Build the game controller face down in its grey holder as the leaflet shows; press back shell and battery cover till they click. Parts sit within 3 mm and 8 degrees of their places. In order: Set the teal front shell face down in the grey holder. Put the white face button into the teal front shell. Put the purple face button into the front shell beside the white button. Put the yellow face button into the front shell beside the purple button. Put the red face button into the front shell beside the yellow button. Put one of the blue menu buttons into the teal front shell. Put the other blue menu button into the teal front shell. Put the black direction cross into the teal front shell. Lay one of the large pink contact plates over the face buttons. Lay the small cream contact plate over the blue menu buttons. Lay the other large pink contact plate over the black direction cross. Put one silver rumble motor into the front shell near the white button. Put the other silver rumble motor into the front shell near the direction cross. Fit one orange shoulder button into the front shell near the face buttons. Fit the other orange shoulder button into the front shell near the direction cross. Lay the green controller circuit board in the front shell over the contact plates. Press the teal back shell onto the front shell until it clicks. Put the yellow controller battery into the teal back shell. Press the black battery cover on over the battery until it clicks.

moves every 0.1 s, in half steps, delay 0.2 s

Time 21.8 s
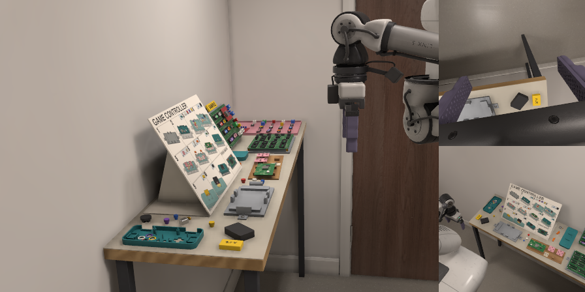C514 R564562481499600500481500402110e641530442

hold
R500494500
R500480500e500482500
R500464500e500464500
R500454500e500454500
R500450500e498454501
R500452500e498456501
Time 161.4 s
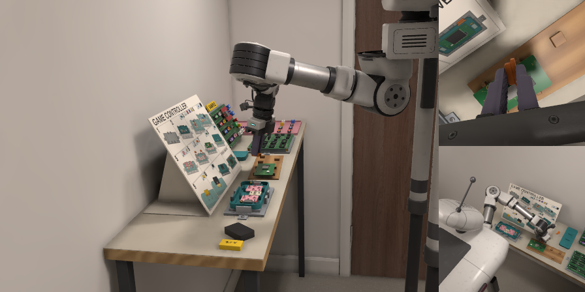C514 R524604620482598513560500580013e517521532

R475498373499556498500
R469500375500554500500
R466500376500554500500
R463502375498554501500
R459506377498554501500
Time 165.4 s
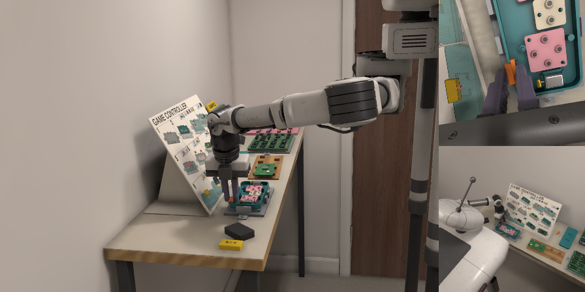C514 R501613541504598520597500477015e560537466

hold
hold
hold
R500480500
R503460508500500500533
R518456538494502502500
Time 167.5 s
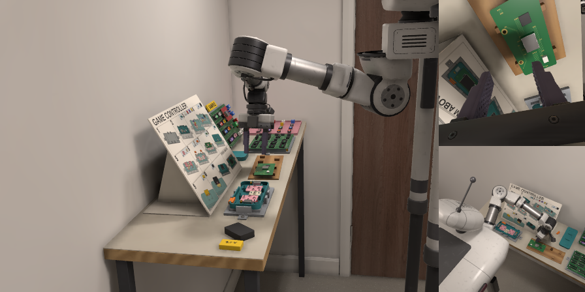C514 R523603619490597478591500459051e517518543

R434512595484508510500
R409514574488508508500
R390514543491506505500
R387514516495504504500
R400510499
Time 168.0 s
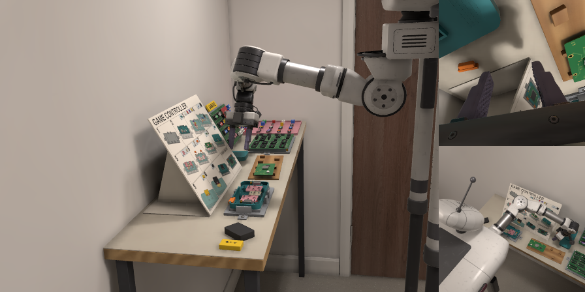C514 R507606645481592465588500453051e521525577

R423508491
R456504490
R483502495
hold
hold
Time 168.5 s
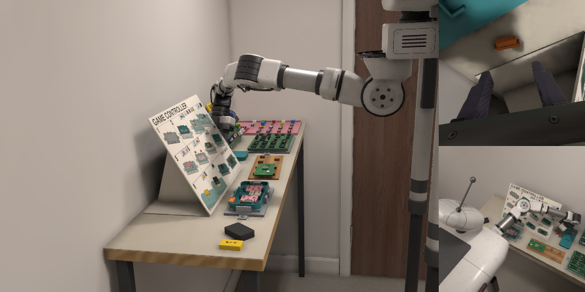C514 R488608644480591464588500452051e521531581

R501510504
R505522509498500501500
R506532511
R505532509500502500500
R504528505
R501522502
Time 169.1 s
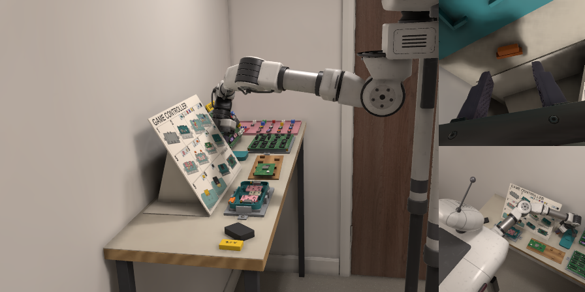C514 R489612646479590463588501452051e522534583

R500516500
R500514500
R500510500
R500508500
hold
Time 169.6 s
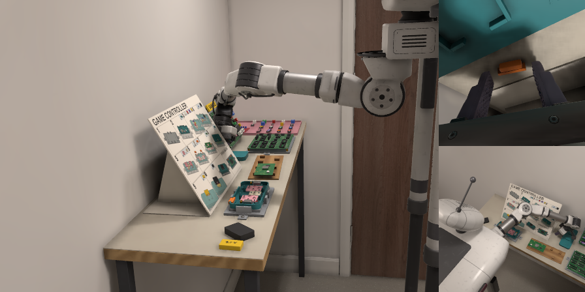C514 R489617646479591463587500451051e522537584

hold
R498498501500500500481
hold
R500500500
hold
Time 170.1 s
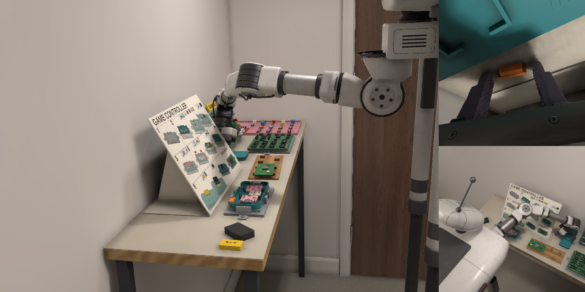C514 R489618646479591463587501451051e522538584

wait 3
R500500500500500500495
hold
hold
R500476500
R508454499500498500500
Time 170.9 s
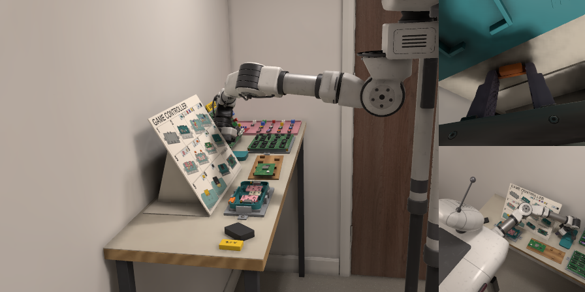C514 R489618646479591463587501451035e522538584

R544444498500496500500
R587450493500492500500
R610460476500484500500
R618468455499476498500
R614478433497468499500
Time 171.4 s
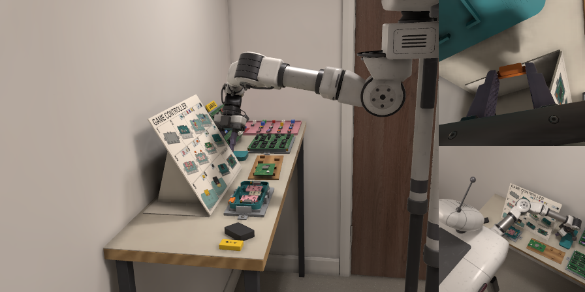C514 R501607645480591463589501455035e522530581

R604484415497458499500
R582494395499446498500
R560502380499438498500
R540512372499436498500
R529520371499434498500
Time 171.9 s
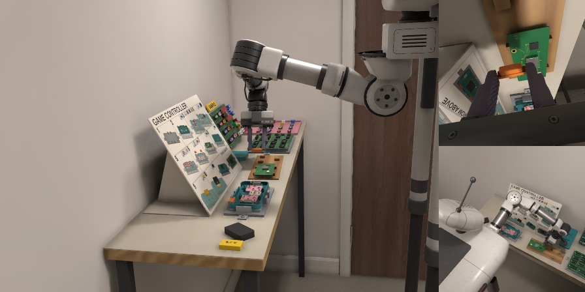C514 R527603624494591459599501490035e519521566

R526530374499436498500e495516369
R526536385499444498500e500530371
R524538411499458498500e506526401
R519536440500472500500
R511532471500486500500
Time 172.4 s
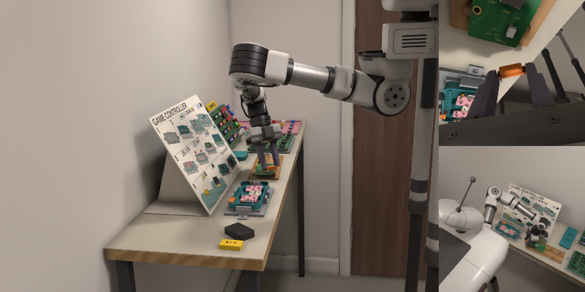C514 R534609592518591462590500543035e517521533

R503524490
R500518500
R500514500
R500512500
R500510500
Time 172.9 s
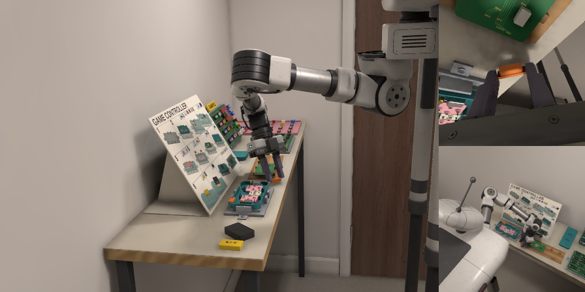C514 R536616586521591464586500551035e517525525

hold
hold
hold
R500500500500500500511
hold
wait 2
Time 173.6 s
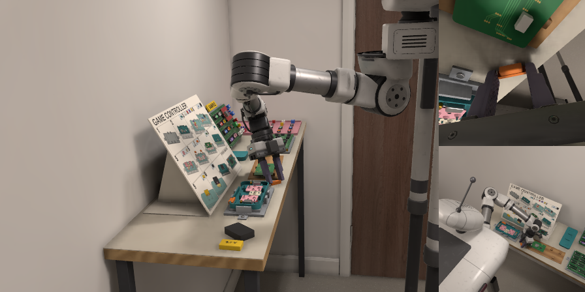C514 R536618586521591464586500551035e517526526

hold
hold
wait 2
R500476500
R500456500500502500500
R499454498501510502500
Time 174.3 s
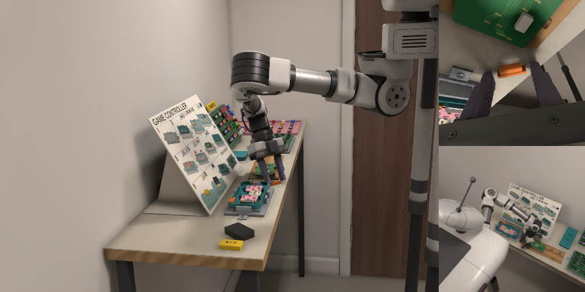C514 R536618586521591464586500551046e517526526

R497464499505520502482
R493476498510536505500
R492486496512550504500
R490492497514558504500
R491496499516562503500
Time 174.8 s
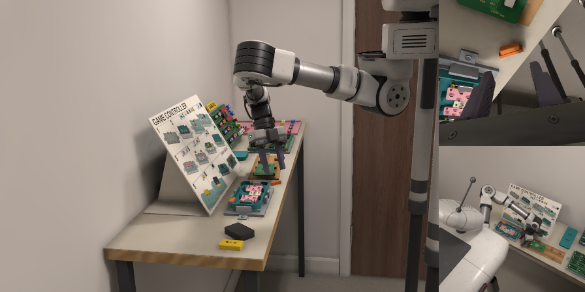C514 R536608586514593465593500538046e519520523

R491498499517562500500
R494498500518562498500
R494500500518562496500
R496500501517562494500
R498500501516562492500
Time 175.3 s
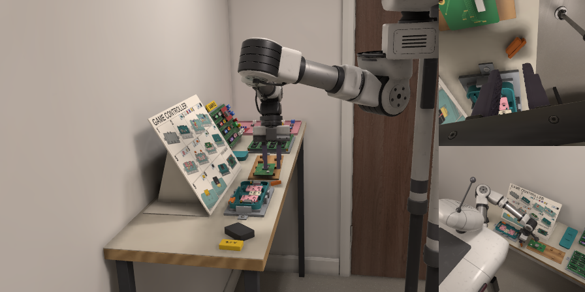C514 R533607586495597477598500482028e522519515

R498502501514562491500
R498504501513562489500
R499504498513560489500
R501504497509548490500
R502506499506536492500
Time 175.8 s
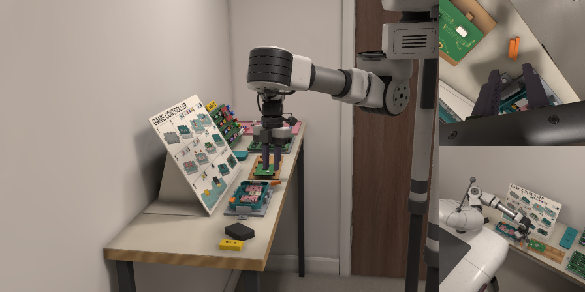C514 R533607586494600494573500432028e526523503

R500504500502520495500
R500502500
hold
R500500500
R501502502500500500500
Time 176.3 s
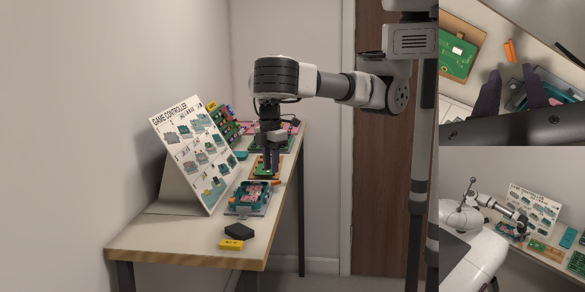C514 R533608586499600500551501414028e528527498

R511516507500502500500
R519532512
R516536509
R506530504
R500524500
R499520498
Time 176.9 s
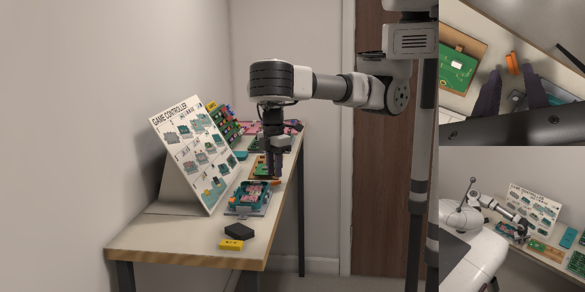C514 R536613587499600500550500414028e526530501

R500514500
R500510500
hold
R500502500
R500500500500500500482
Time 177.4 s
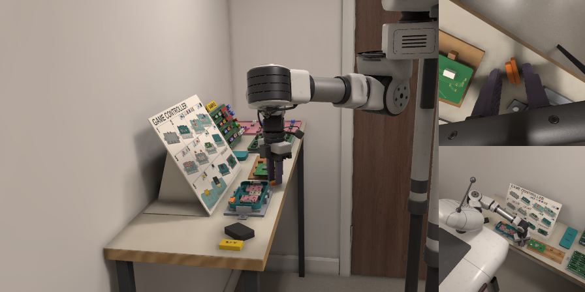C514 R536618587499600500551501414028e525532502

hold
hold
hold
hold
R500500500500500500496
hold
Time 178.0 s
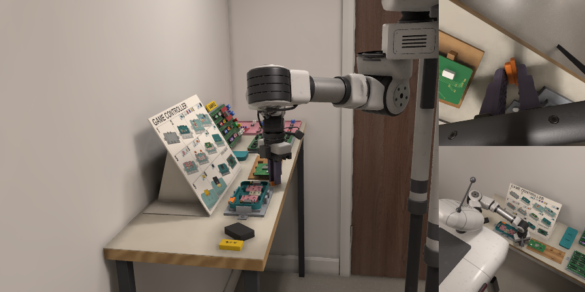C514 R536618587499600500551501414013e525532502

hold
R500482500
R497462499
R489452493500492500500
R477452483500480500500
R459462472500464500500
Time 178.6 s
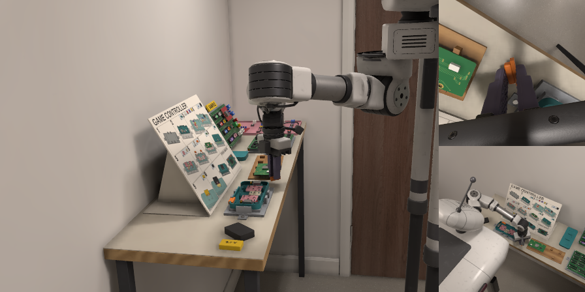C514 R535613587499600500551501414013e525530501

R443474463500452500500
R432486456500444500500
R431494454500442500500
R431500454500444500500
R434506457500446500500
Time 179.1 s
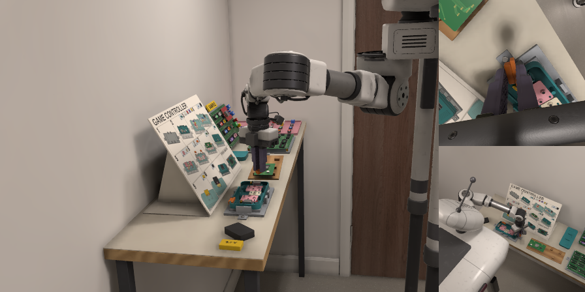C514 R521606578500600500580501441013e533525492

R448512467500456500500
R464518476500470500500
R481514488500484500500
hold
R500502500
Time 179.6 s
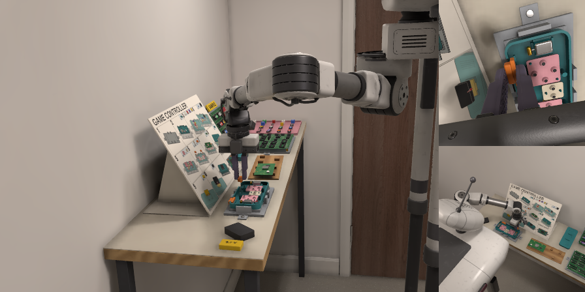C514 R508608569500600501597500476013e537526486

hold
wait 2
R503506501514502497500
R503510503526502495500
R503510501522502497500
R500508500510500499500
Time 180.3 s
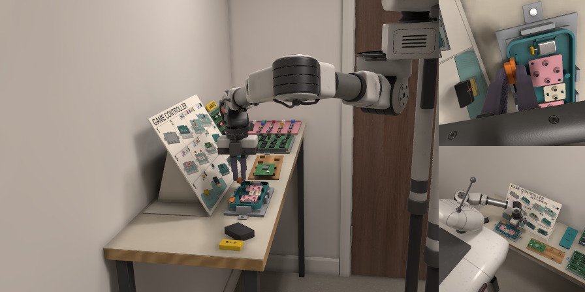C514 R508609569501600504597500476013e538528485

R499506498502500499500
R499504496498500501500
R499504496488500502500
R498504501480500505500
R498504501480500505500
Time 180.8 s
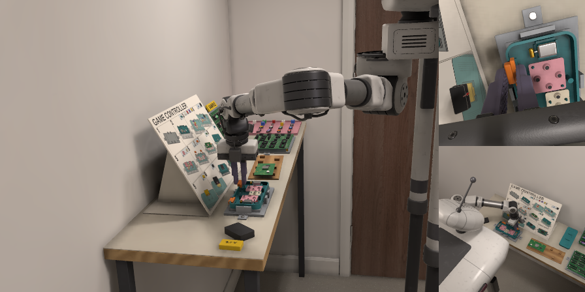C514 R508611569503599514597501476013e541533480

R498506501486500503500
R498508501
R500508500498500501500
R500506500
hold
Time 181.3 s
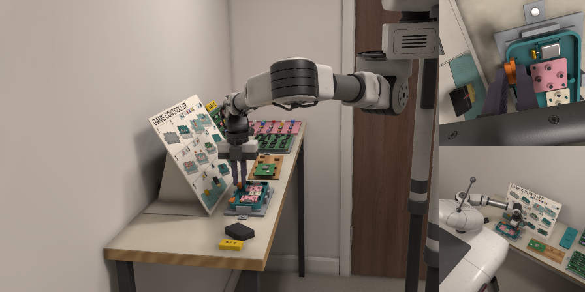C514 R508613569500600500597500476013e536528487

hold
hold
R500500500500500500510
R500500500500500500505
hold
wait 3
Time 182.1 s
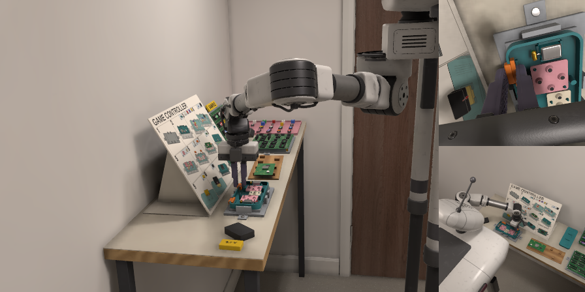C514 R508613569500600500597501476013e536529487

hold
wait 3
R500478500
R508456504500500500540
R539446514500498500540
R569448533500498500540
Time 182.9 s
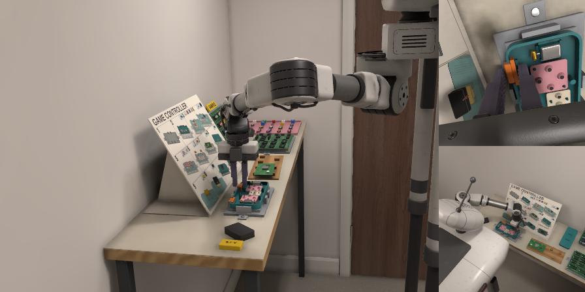C514 R507612569500600500597501476018e536528487

R575460565500498500540
R564474594500498500540
R544486614499496498540
R528494622499496498527
R519502622500496500500e438508621
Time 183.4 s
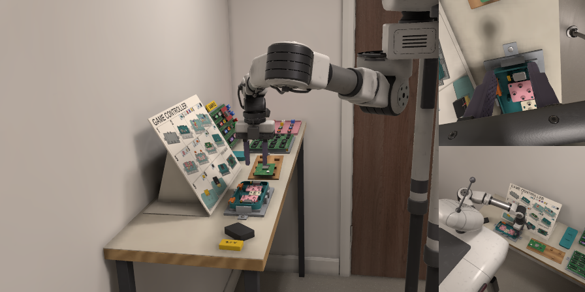C514 R522600582499600501597501477048e532520495

R519510616500496500500e450516617
R520518593
R517522562502498499500
R511516530
hold
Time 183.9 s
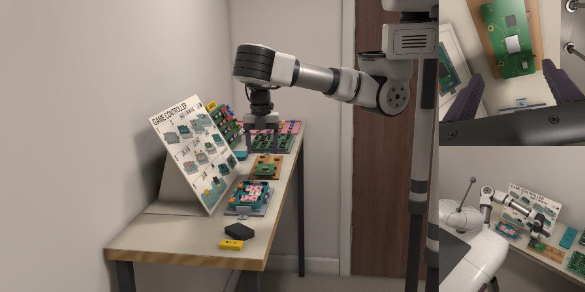C514 R529601612500600499598500481075e518522525

hold
hold
R501512497
R502528495
R502536495
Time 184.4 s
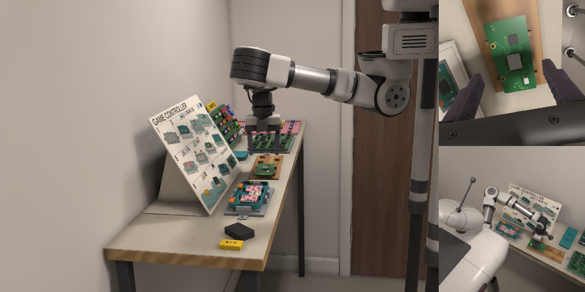C514 R530603616500600500598500481075e517523529

R501538496501500502500
R499534498
R500526500
R500520500
R500516500
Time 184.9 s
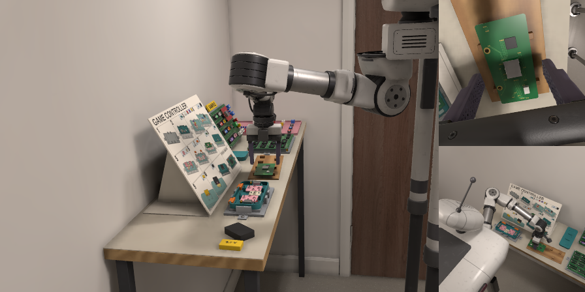C514 R531612615499600500598501481075e516527530

R499512498
R497508499
R500504500
hold
hold
